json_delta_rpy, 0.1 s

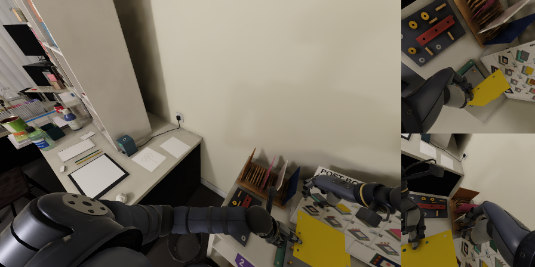R 496 -195 270, 0 2 -100, 66 75 2, 17, tips 15 31 124, 24 62 126, 6 63 125, -10 40 66, -22 39 59. L 392 -191 157, 8 -95 -30, -36 -31 88, 0, tips 15 -40 124, 23 -52 125, 7 -51 125, -10 -43 56, -22 -41 51. Base. Camera 124 41 739, 67 37 -64, 48 -88 0

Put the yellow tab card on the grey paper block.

{"right": {"position": {"x": 0.6, "y": 0.4, "z": -11.6}, "rotation": {"roll": -0.2, "pitch": -0.1, "yaw": 2.4}}, "left": {"position": {"x": -1.4, "y": -2.7, "z": -5.3}, "rotation": {"roll": -1.9, "pitch": 2.9, "yaw": -1.3}}}
